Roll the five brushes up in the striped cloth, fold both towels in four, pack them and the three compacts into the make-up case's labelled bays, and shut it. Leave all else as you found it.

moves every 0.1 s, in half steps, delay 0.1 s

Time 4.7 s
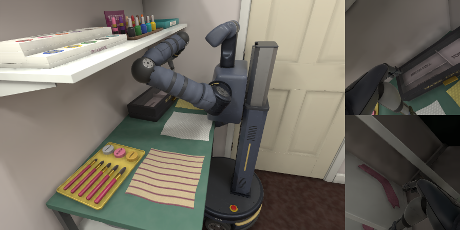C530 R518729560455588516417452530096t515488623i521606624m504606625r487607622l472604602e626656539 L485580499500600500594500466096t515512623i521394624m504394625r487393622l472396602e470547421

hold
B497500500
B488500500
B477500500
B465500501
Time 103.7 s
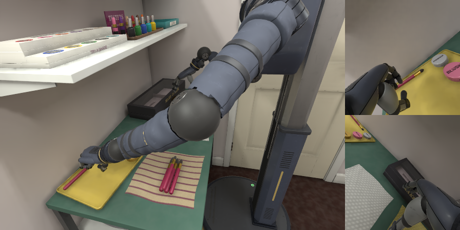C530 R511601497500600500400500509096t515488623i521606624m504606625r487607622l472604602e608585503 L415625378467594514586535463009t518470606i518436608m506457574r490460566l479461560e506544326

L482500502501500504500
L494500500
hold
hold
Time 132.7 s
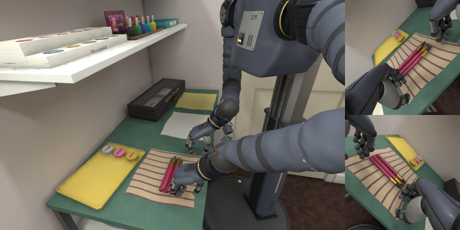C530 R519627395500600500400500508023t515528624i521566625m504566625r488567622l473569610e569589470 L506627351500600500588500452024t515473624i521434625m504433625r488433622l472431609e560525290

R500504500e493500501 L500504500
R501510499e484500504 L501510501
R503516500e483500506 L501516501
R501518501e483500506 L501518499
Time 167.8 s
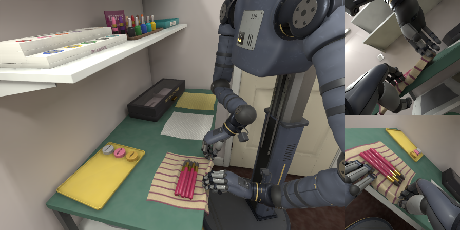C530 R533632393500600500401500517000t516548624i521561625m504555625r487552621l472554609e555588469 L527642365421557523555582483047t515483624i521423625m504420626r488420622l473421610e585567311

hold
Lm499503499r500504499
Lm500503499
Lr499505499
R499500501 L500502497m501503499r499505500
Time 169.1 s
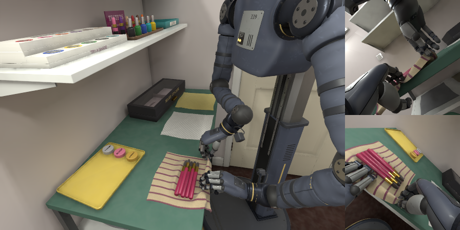C530 R529633393500600500401500517000t516548624i521561625m504555625r487552621l472554609e553588470 L523643366422558523555582483046t515484624i521423625m504423625r487422621l473421610e584567312

R492500503 L490500501
R494500503 L493500501
R496500501
L499500501
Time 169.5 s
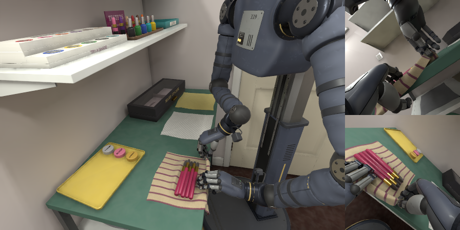C530 R528633394500600500401500517000t516548624i521561625m504555625r487552621l472554609e553588471 L521643366422558523555582483046t515484624i521423625m504423625r487422621l473421610e583568312

hold
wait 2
R501500501t501508496i500494497m501499498r500504501l500504500
Rt500490500i500502499m500507499r500512501l500511500
Rt499481501i500507500m500512500r500516500l500514500
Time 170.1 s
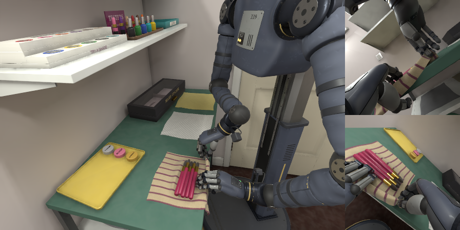C530 R528633394500600500401500517000t516548624i521561625m504555625r487553622l472555609e553588471 L521643367422558523555582483046t515484624i521423625m504423625r487422621l473421610e583568312

Rt499476501i500508501m500514501r500512499l500510500
Rm500509501r500507499l501508500
Rt500492500r500503500
Rt500498500
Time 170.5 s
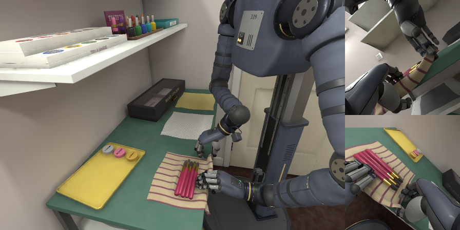C530 R528633394500600500401500517027t515526625i521568625m504569625r487568621l472568609e553588471 L521643367422558523555582483046t515484624i521423625m504423625r487422621l473421610e583568312

Rm500499500l500501500
R501500501
R503500500
hold
R501500501
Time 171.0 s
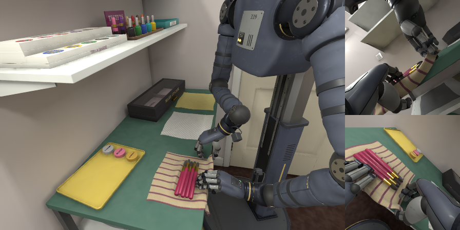C530 R528633394500600500401500517029t515524625i521569625m504569625r487569622l473571609e553588471 L521643367422558523555582483046t515484624i521423625m504423625r487422621l473421610e583568312

R501500501
R501500501
R503500500
hold
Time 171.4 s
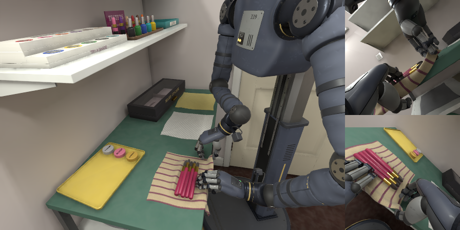C530 R529633394500600500401500517029t515524625i521569625m504569625r487569622l473571609e553588471 L521643367422558523555582483046t515484624i521423625m504423625r487422621l473421610e583568312

R501500501
hold
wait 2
R503486506
R504472513
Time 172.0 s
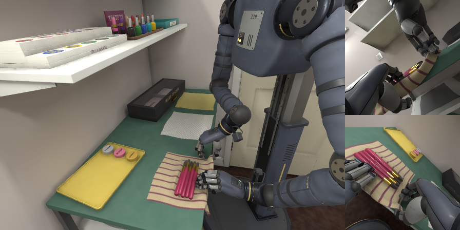C530 R529633395500600500401500517029t515524625i521569625m504569625r487569622l473571609e553588471 L521643367422558523555582483046t515484624i521423625m504423625r487422621l473421610e583568312

R504466518
R503466523500498500500e489500520
R496472527501490504500
R486480528500484508500
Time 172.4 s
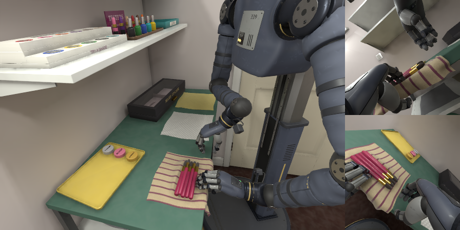C530 R530626398500600500401500517029t515524625i521569625m504569625r487569622l473571609e553588474 L521643367421558523555582483046t515484624i521423625m504423625r487422621l473421610e583568312

R476486533500478511500
R469486534499472513500
R465490536500468514500
R461492534499466516500
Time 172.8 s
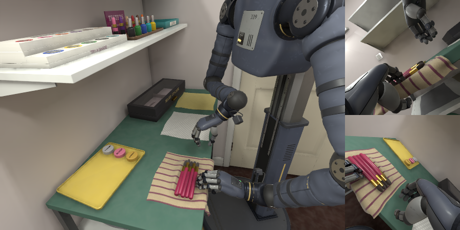C530 R525623405492600499400492501029t515524625i521569625m504569625r487569622l473571609e546587485 L521643367421558523555582483046t515484624i521423625m504423625r487422621l473421610e583568312

R459494533499468516500e452472571
R463496531499470516500e456470567
R468498527497472514500e465468561
R470500524494474514500e472468560
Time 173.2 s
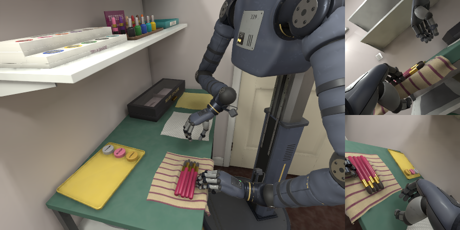C530 R516621412480598495405479475029t515524625i521569625m504569625r487569622l473571609e535580503 L521643367422558523555582483046t515484624i521423625m504423625r487422621l473421610e583568312

R472502523494476514500e476468555
R470502524494478514500e479466552
R470504521492478514500
R470504521490476516500
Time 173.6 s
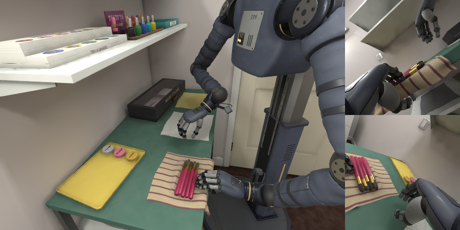C530 R509621417471595487414469460029t515524625i521569625m504569625r487569622l473571609e531572514 L521643367422558523555582483046t515484624i521423625m504423625r487422621l473421610e583568312

R470506521490476516500
R470506521492478514500
R475508517490480513500
R477508514492482511500
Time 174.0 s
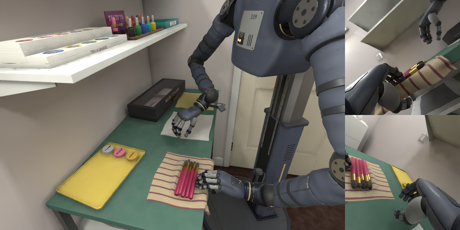C530 R503622420465591477424458450029t515524625i521569625m504569625r487569622l473571609e529567522 L521643367422558523555582483046t515484624i521423625m504423625r487422621l473421610e583568312

R483508511494486509500
R489506506494490506500
R494504503
hold
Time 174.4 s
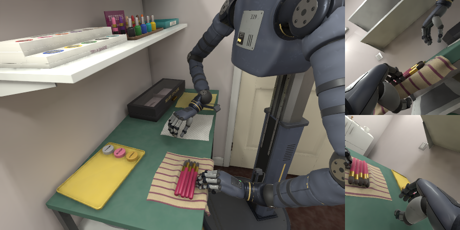C530 R499624422462587468433451444029t515524625i521569625m504569625r487569622l473571609e529563526 L521643367422558523555582483046t515484624i521423625m504423625r487422621l473421610e583568312

hold
L500502500
L501504499
hold
hold
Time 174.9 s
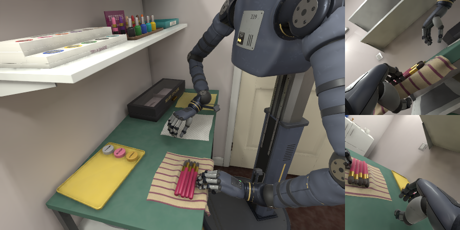C530 R499624422462587468434450444029t515524625i521569625m504569625r487569622l473571609e529563526 L521643367421557523555582483047t515484624i521422625m504422626r487422621l473421610e583568312

L500502500
Li500502500
hold
Lm500502499
hold
L496500501i500503500
L493500501
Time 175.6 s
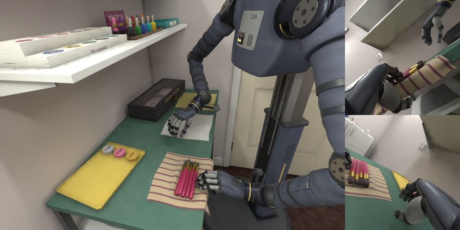C530 R499624422462587468434450444029t515524625i521569625m504569625r487569622l473571609e529563526 L522643367421557523555582483047t515483624i521422625m504422625r487422621l473421610e583568312

L490502504
L489502503
L487502504
L486502503m499500501
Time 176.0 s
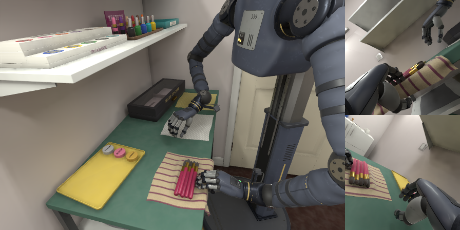C530 R499624422462587468434450444029t515524625i521569625m504569625r487569622l473571609e529563526 L520643367421557523555582484045t515483624i521423625m504423625r487422621l473421610e583568312

L489502503
L490502501
L489502503
L489502503
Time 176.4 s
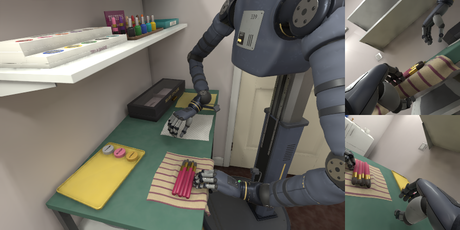C530 R499624422462587468434450444029t515524625i521569625m504569625r487569622l473571609e529563526 L518643368421557523555582484045t515483624i521423625m503423625r487422621l473421610e582568313

L490502501m501500500
hold
hold
hold
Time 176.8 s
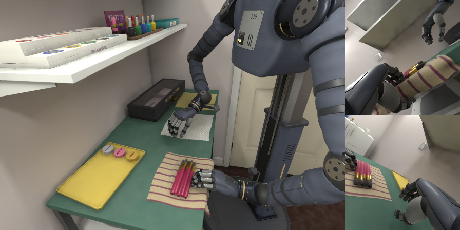C530 R499624422462587468434450444029t515524625i521569625m504569625r487569622l473571609e529563526 L517643368421557523555582484045t515483624i521423625m504423625r487422621l473421610e581569313

hold
Lt500508500i500493500m500491500r500493500l500492500
L496500501t500512500i500486500m500485500r500488500l500489499
L496498501i500485499m500485500
L496496501m500494500l500496499
L497496500i500498500
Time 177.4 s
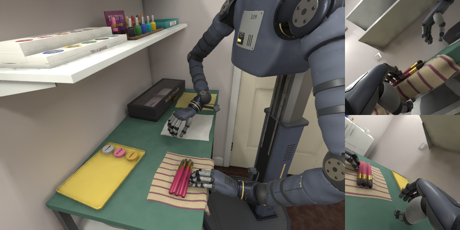C530 R499624422462587468434450444029t515524625i521569625m504569625r487569622l473571609e529563526 L516643368422558523555582483067t515493624i521411625m504410625r487412621l472411609e581569313

Li500502500m500502500l500499500
L497496500i500503501
Lm500501500
L497496500
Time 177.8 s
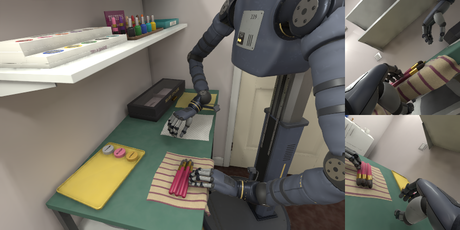C530 R499624422462587468434450444029t515524625i521569625m504569625r487569622l473571609e529563526 L516642368422558523555582483071t515496624i521410625m504410625r487410621l472409609e581568312

L499496501
L499496501
L499498501
hold
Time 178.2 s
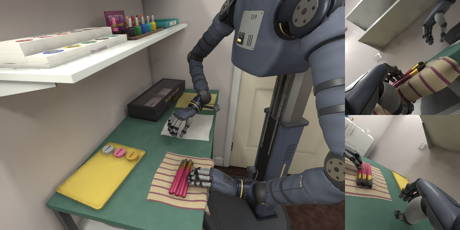C530 R499624422462587468434450444029t515524625i521569625m504569625r487569622l473571609e529563526 L515641368422558523555582483070t515496624i521411626m504410625r487410621l472409609e581568312

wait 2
L500498500
hold
L497496500
L499494501
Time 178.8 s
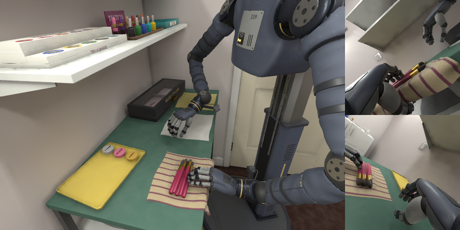C530 R499624422462587468434450444029t515524625i521569625m504569625r487569622l473571609e529563526 L515641369422558523555582483070t515496624i521411626m504410625r487410621l472409609e581568312

L499492501503500500500
L499492501
L499492501t500496501
Lt500494501
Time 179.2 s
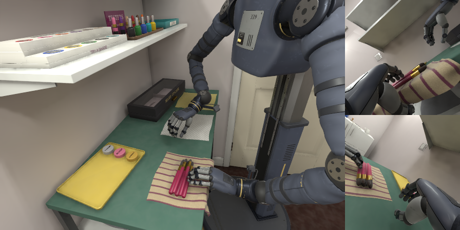C530 R499624422462587468434450444029t515524625i521569625m504569625r487569622l473571609e529563526 L515640369422557524555582484074t515499624i521411626m504410625r487410621l472409609e581567312

L499492501
Lt500490501
Lt500489501
Lt500487501
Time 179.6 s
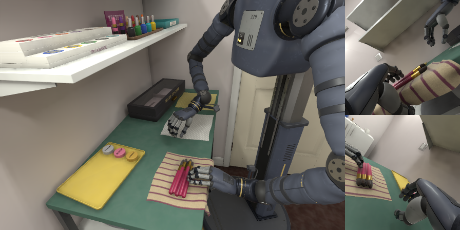C530 R499624422462587468434450444029t515524625i521569625m504569625r487569622l473571609e529563526 L515640369421557524555582484076t515502624i521411626m504410625r487410621l472409609e581567311

Lt500486501
Lt500485501
Lt500484501
L500498500499500501500t500484501
L503502500501500504500t500483501
L503506500501500507500t500484501
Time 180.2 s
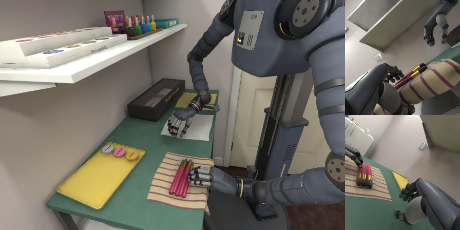C530 R499624422462587468434450444029t515524625i521569625m504569625r487569622l473571609e529563526 L515640368421556524554583484072t515498624i521411626m504410625r487410621l472409609e581568312

L504510499503500508500t500485501
L503510497503500511500
L501510499503500514500t500492500
L503510500503500514500t500496500
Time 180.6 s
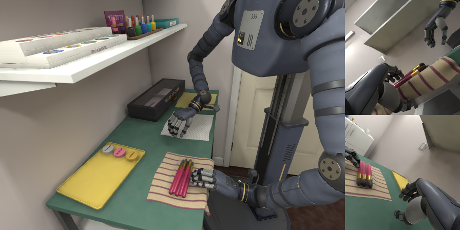C530 R499624422462587468434450444029t515524625i521569625m504569625r487569622l473571609e529563526 L517641368417549525547587486062t515487625i521411626m504410625r487410621l472409609e581571315

L506508500504500516500t500500499
L507508499506500514500t500504500
L507506499504500513500t500509500
L504504499501500510500t500509500
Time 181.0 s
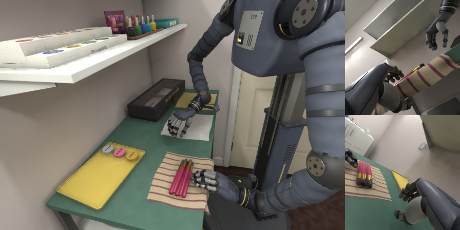C530 R499624422462587468434450444029t515524625i521569625m504569625r487569622l473571609e529563526 L517643368412539527537592490061t515487625i521411626m504410625r487410621l472409609e580575322

L503502500501500507500t500507500
hold
hold
hold
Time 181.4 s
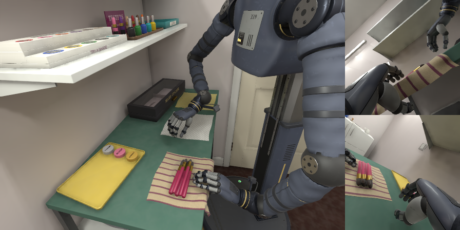C530 R499624422462587468434450444029t515524625i521569625m504569625r487569622l473571609e529563526 L518643368410534527533594491069t515495625i521411626m504410625r487410621l472409609e580577325

L500498500
L500496500
L500492500
L500490500499498501500
L500490500
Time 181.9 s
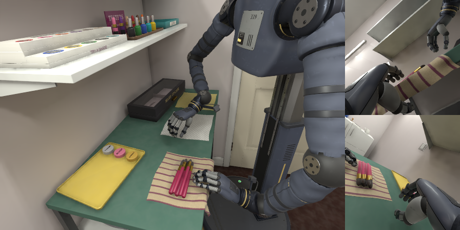C530 R499624422462587468434450444029t515524625i521569625m504569625r487569622l473571609e529563526 L518642368410535527533594490069t515495625i521411626m504410625r487410621l472409609e580577324

L500492500
L501494499
L504494499
L507494499
